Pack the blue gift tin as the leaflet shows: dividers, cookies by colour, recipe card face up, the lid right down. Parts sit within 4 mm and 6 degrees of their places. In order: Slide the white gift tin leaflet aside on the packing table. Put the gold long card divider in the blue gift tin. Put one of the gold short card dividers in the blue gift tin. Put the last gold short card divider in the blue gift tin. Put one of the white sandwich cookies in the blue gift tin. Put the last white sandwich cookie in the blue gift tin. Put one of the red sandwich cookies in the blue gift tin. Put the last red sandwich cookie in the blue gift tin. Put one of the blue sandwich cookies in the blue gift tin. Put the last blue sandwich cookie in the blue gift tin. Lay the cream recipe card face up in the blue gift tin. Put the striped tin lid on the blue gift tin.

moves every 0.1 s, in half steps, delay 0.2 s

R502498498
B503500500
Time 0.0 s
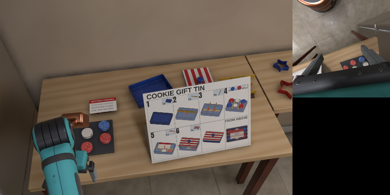C550 R439703349500600500400500502110

B510501500
B521502500
B532503500
B543503500
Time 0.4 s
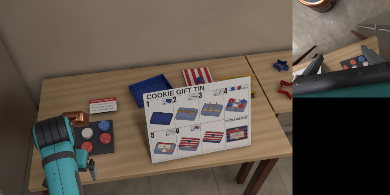C550 R439702353500600500400500502110

B552504500
B559505501
B564506501
B569506500
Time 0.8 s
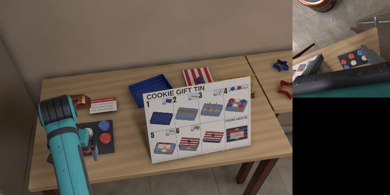C550 R437703376500600500400500502110

B572505500
B572505500
B571506500
B568506500
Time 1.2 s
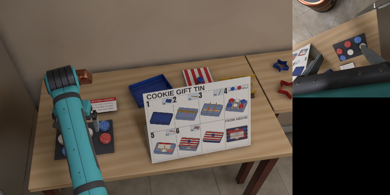C550 R436703405500600500400500502110

B564505501
B557504501
B549504500
R502496496 B540504500
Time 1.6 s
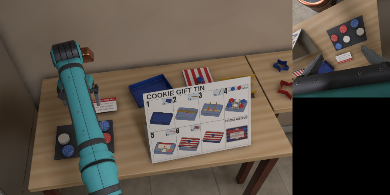C550 R434703428500600500400500501110

B530503500
B520501500
hold
hold
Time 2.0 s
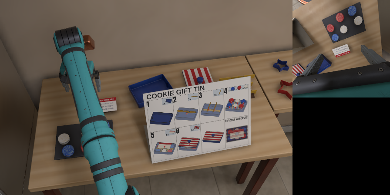C550 R433703442500600500400500501110

hold
hold
hold
hold
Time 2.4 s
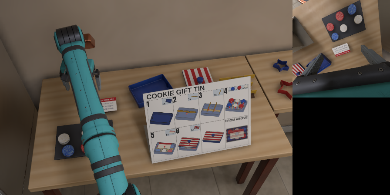C550 R433703441500600500400500501110

hold
R524496498498506496460
R550494501496516490460
R592490502494528482460
R628486505493540474460
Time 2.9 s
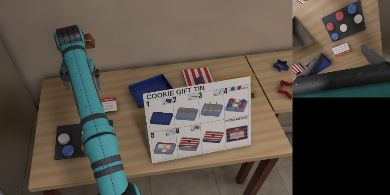C550 R434703441501600499400501503092

R655482505493548468500
R670482505495552462500
R677482506496552460500
R678482505498552459500
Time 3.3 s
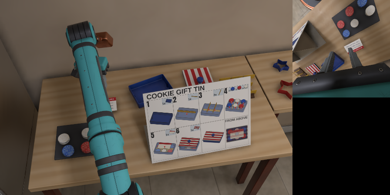C550 R454701443513599494404515524041

R679482503501552457500
R679482504504552456500
R678482503506552455500
R679484502508550453500
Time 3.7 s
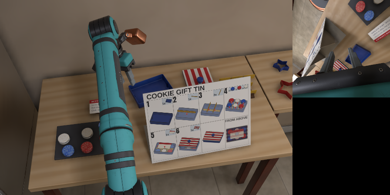C550 R482698444532594486421534550041

R678486503509550452500
R678488501511548453500
R670488501514544453500
R661490500514540455500
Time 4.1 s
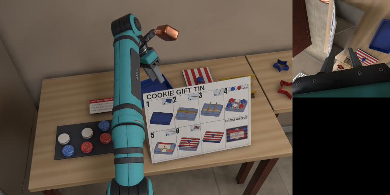C550 R511696445548585478449548571041

R631490500512532462500
R597494499509522471500
R556494498506512483500
hold
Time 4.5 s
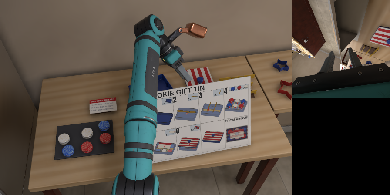C550 R536695445561574472477550583041

hold
hold
R500498500500500498500
hold
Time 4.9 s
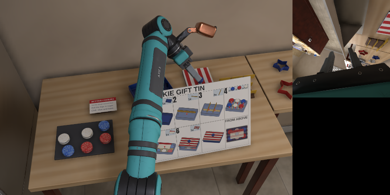C550 R541695445564571471483550585041

hold
R499512490
R500524482
R501536474
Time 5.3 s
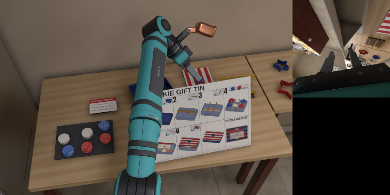C550 R541695445564571471483550585041

R503540472
R502542474
R504542474
R504538476
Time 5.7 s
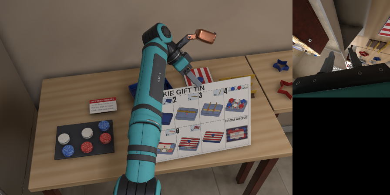C550 R541702441564571471483550585041

R504534476
R502524484
hold
hold
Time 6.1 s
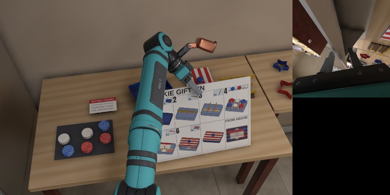C550 R542708438564571471483550585041

R498498496500500500460
hold
hold
hold
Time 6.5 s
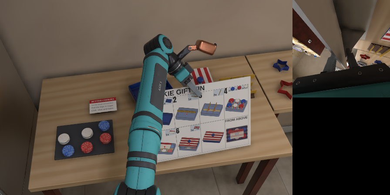C550 R542708437564571471483550585007

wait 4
R498494498
hold
hold
hold
R497488486
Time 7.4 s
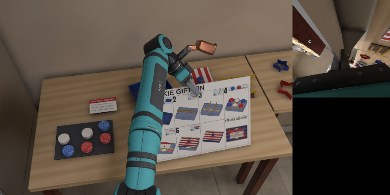C550 R542708437564571471483550585003

R495484473
R491484453
R488490441
R491500449
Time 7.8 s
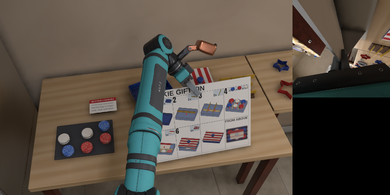C550 R541707433564571471483550585003

R493510467500500500527
hold
R498506496
hold
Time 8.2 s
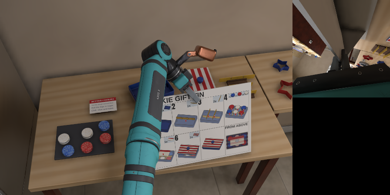C550 R540708428564571471483550585026

R500496498500500500510
R497482506
R496464518
R493440531
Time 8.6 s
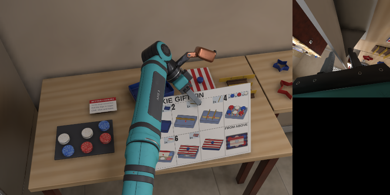C550 R540708428564571471483550585040

R492426539
R490426537
R493438529
R496460518
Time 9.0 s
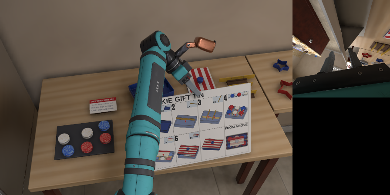C550 R539696435564571471483550585040

hold
hold
R498496498
hold
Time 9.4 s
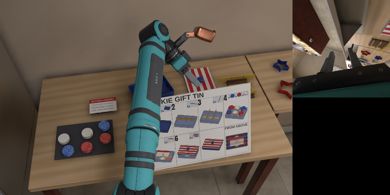C550 R539693436564571471483550585040

hold
R487510513504502504482
R471524529507504513500
R446552553512506523500
R427580567519508532500
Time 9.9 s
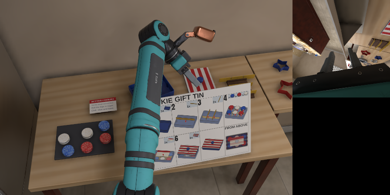C550 R538694437563572471483549586028

R416610565526510539500
R410630552528512544500
R410644537531514547500
R410648528530516549500
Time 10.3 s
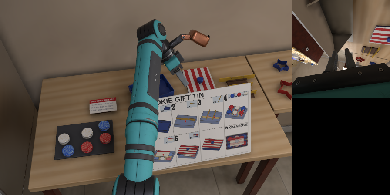C550 R525710449546586478479534592022

R413646524530516548500
R419638521526516547500
R434612517522512538500
R451582512517510529500
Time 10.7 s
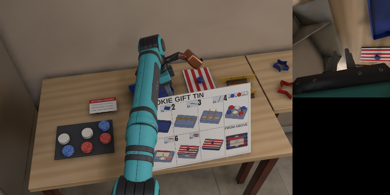C550 R513731453524596488481516597022

R470546507
hold
hold
hold
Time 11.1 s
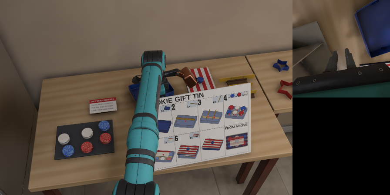C550 R505745455508600496484505599022

hold
B501498500
B504493500
B508485500
B512476500
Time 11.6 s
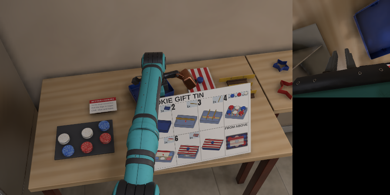C550 R505745455508600497484505599022

R502498498500500502500 B516467500
B520460500
B523453500
B526447500
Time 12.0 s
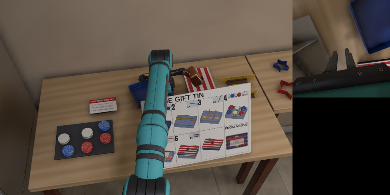C550 R518745462507600497484505599022

B529442500
B531438499
B532435499
B533434500
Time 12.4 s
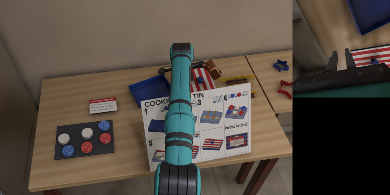C550 R538745471507600497484505599022

B533433500
B533433499
B532435499
R500498498 B531438500
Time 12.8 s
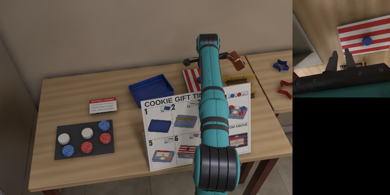C550 R565745484507600496484505599022

B529442500
B526447500
B523453500
B520460500
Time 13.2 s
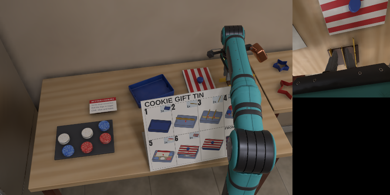C550 R593745497507600496484505599022

B517467500
B513475500
B508483500
B504492499
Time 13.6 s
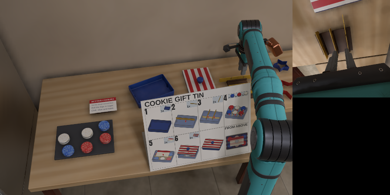C550 R606745504507600496484505599022

hold
hold
hold
hold
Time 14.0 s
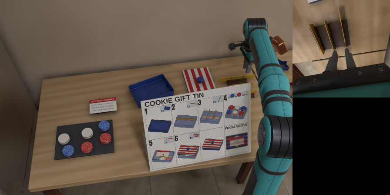C550 R609745505507600496485505599022

R486510502501500504500
R471524508505502507500
R458540510506502511500
R458548512506504511500
